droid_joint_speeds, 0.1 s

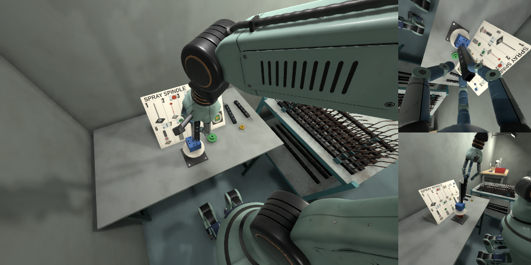R joints -20 -26 127 -14 52 26, 303 67 377, 32 -3 -95, 95 0 32, 28, tips 0 -31 147, 16 6 150, -17 5 150. Torso joints 192. Base. Camera 42 181 728, 51 -23 -83, -41 -91 0

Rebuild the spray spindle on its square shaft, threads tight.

[0.06, 0.06, -0.03, 0.11, 0.02, -0.12, 0.91, 0.000, 0.000, 0.000, 0.000, 0.000, 0.000, 0.000, 0.000, 0.000, 0.000, 0.000, 0.000, 0.00]
